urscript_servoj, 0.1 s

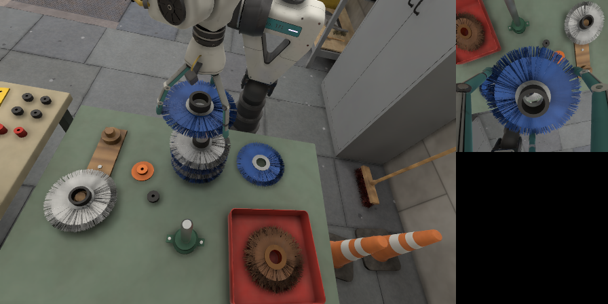R joints 119 53 -89 119 -68 100 13, 382 -158 317, 1 -1 -100, -56 -83 0, 175, tips 0 -100 196, 88 51 196, -89 52 195. Torso joints 285. Base. Camera 785 -73 782, -54 3 -84, -22 96 17
servoj([2.0783, 0.9203, -1.5584, 2.0825, -1.1912, 1.7477, 0.2245])
rq_move(0)
set_thumb([0.000, -0.100, 0.196])
set_index([0.088, 0.051, 0.196])
set_middle([-0.089, 0.052, 0.195])
set_torso([0.285])
set_base([0.000, 0.000, 0.0000])

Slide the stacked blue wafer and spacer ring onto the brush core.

servoj([2.0315, 0.9067, -1.5745, 2.1409, -1.2259, 1.6902, 0.2824])
set_thumb([0.000, -0.080, 0.202])
set_index([0.059, 0.034, 0.205])
set_middle([-0.060, 0.036, 0.204])
set_base([0.000, 0.000, 0.0001])
